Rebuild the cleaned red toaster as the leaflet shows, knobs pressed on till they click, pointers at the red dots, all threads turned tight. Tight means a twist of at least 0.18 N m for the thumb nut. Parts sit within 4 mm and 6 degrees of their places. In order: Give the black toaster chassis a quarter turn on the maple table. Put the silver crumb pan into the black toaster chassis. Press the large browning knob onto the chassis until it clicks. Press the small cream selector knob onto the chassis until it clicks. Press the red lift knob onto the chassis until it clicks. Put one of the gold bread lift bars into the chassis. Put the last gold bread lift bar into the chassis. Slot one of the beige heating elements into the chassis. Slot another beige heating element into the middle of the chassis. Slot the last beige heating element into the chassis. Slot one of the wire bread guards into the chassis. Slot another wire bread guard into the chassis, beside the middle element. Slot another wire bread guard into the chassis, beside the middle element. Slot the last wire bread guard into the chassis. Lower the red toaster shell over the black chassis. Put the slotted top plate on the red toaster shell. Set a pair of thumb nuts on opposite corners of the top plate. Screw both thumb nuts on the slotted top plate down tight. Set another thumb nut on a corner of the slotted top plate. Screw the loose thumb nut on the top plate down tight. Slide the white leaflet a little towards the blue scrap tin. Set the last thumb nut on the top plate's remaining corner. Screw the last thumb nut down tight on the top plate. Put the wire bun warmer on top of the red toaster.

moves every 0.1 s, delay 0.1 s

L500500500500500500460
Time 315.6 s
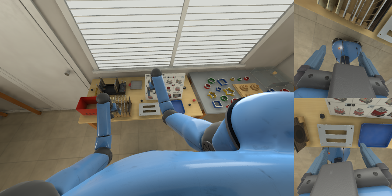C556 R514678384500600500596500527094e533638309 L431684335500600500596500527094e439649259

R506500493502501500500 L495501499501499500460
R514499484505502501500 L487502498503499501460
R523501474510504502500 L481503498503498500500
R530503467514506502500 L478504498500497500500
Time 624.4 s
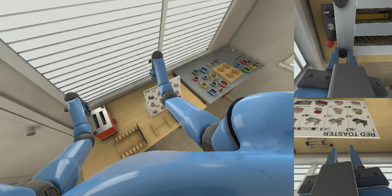C556 R516658405500600500425500433036e532620329 L375692342499600500511500401024e416638274

L502499501500555500500
L502499501500554499500
L502499500500550499510
L502499500500531500507
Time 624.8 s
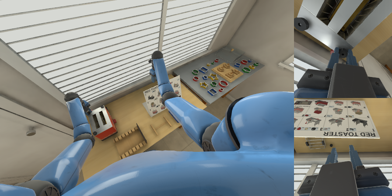C556 R516658405500600500425500433036e532620329 L374692342500600500435500424024e416638274

L502499500500511500500
hold
L501499500500496500500
L500499500500478500500
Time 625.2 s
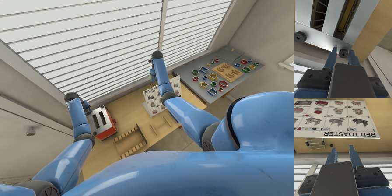C556 R516658405500600500425500433036e531620329 L375691342499600500433500426031e416638274

L500500499500458500500
L500500499500450500500
L500500500500449500500
L500500500500449500500
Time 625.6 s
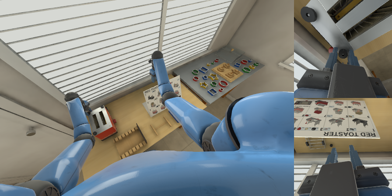C556 R516658405500600500425500433036e532620329 L375691342499600500493500400031e416638274

L500499500500450500500
L500499500500449500500
L500500499500449500500
L500500499500449500500
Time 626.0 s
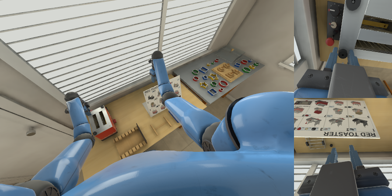C556 R516658405500600500425500433036e531620329 L375691342500600500565500424031e416638274

L500499500500449500500
L500499500500450500500
L500500500500450500500
L500500500500449500500
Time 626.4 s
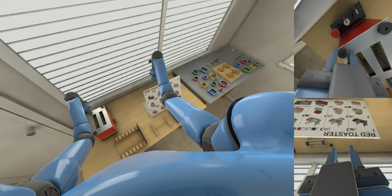C556 R516658405500600500425500433036e532620329 L375691342500600499600500502031e416638274

L500499500500449500500
L500499499500449500500
L500500499500449500500
L501500500500449500500
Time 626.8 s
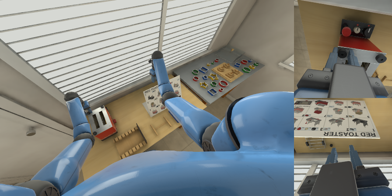C556 R516658405500600500425500433036e532620329 L375691342500600499569500572031e416638274

L500500500500449501500
L500500500500449501500
L501500500501453500500
L500499500501472500500
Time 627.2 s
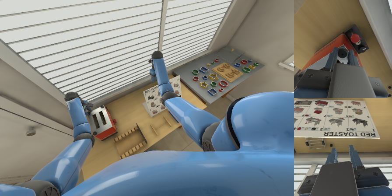C556 R516658405500600500425500433036e531620329 L375691342500600500505500600031e416638274

L500499499500491500500
hold
L500500500500500500469
hold
hold
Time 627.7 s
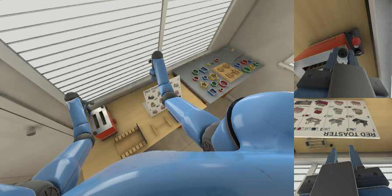C556 R516658405500600500425500433036e532620329 L375691342500600500501500600027e416638274

hold
hold
hold
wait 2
L500499501500523500500
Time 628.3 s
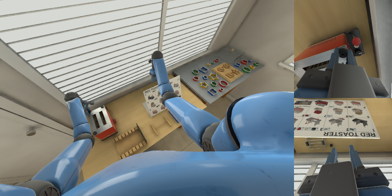C556 R516658405500600500425500433036e532620329 L375691342500600499507501600024e416638274

L500499501500546500500
L500499501500553500500
L500499501500553500500
L500499501500553500500
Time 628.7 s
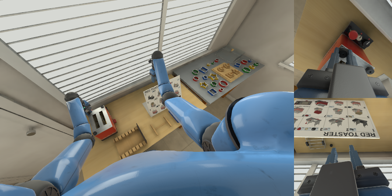C556 R516658405500600500425500433036e532620329 L375691342500600500576501565024e416638274

L500499501500554500500
L500499501500554500500
L501499502500554500500
L501499502500554500500
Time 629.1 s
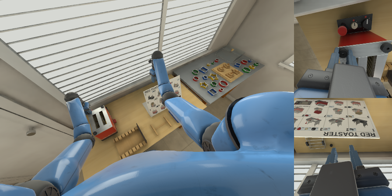C556 R516658405500600500425500433036e532620329 L375691342500600500599500489024e416638274

L501499502500554500500
L501499502500554500500
L501499502500553500500
L501499501500553500500
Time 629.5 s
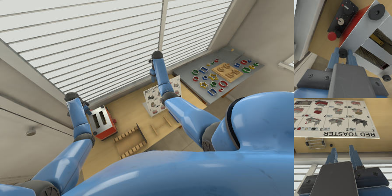C556 R516658405500600500425500433036e532620329 L375691342500600499560500420024e416638274

L501499500500554500500
L501499501500555500500
L501499501500551500500
L501499501500531500500
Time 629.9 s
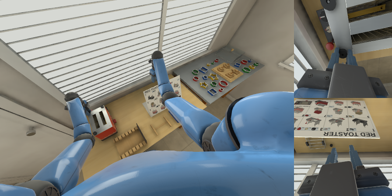C556 R516658405500600500425500433036e532620329 L375692342499600500490500400024e416638274

L501499501500512500500
hold
hold
L500499501500501500513
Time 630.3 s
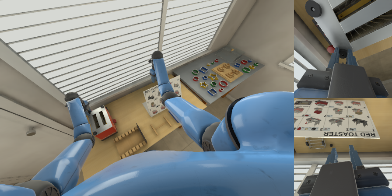C556 R516658405500600500425500433036e532620329 L375692342499600500486499401023e416638274

hold
hold
hold
hold
hold
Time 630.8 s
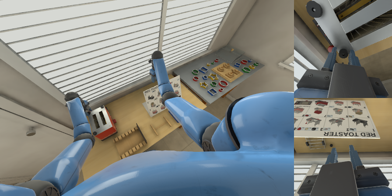C556 R516658405500600500425500433036e531620329 L375691342499600500485499401036e416638274

R502500499 L500498499
R510502495502497499500 L500490499
R520505491504493498500 L500483499
R532509486507489497500 L501482499
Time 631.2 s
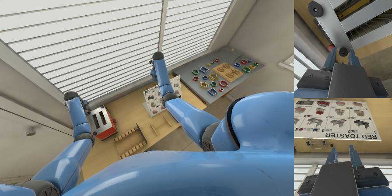C556 R520660403501600503429503430036e534624325 L375687342499600500485500401036e416638274

R541513482509487496500 L501486499
R544515478508487496500 L501492499
R544514476507487495500
R541514474507488495500 L500500500
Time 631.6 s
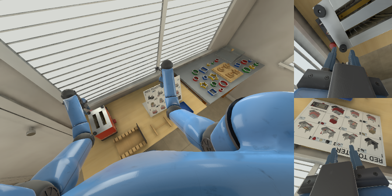C556 R541666392506598518447519417036e541638310 L375684342499600500485500401036e415638275

R540514472506489495500
R539514470505489494500
R538513468504489494500
R537512466502490494500
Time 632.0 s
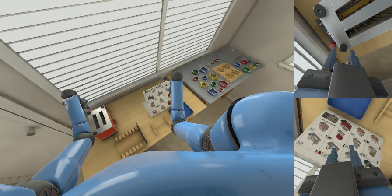C556 R556672380509596526462528412036e547648292 L375684342499600500485499401036e416638275

R536511465501490495500
R535511464500491495500
R535511464500492495500
R536510465499494496500
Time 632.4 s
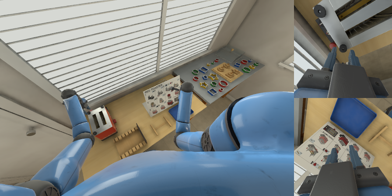C556 R574677362513595529479531407036e549652275 L375684342499600500485500401036e415638275

R536509465498496498500
R536508471497499499500
R533507478
R526505487
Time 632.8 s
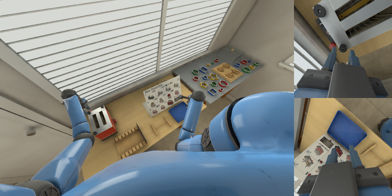C556 R588680351513595527481529406036e549653268 L375684342499600500485500401036e415638275

R518503494
R509501498
hold
hold
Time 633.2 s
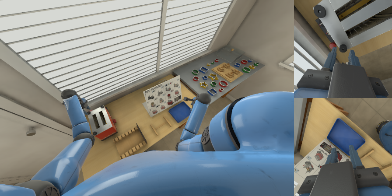C556 R593681349513595527481529406036e550653267 L375684342499600500485499401036e415638275

hold
B501495502
R500500500 B503485507
B506474512
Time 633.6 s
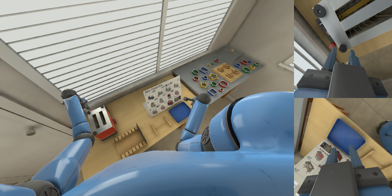C555 R593680350514595527481529406036e551653268 L376684343500600500485500401036e417638276

B508465516
B510456520
B512449523
B514444526
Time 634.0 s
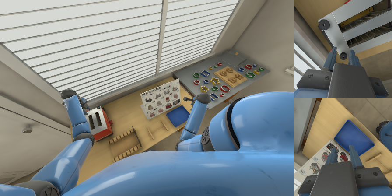C556 R593681350514595527481529406036e550653268 L375684342499600500485500401036e415638275

B515440529
B516437530
B516437529
B515438529
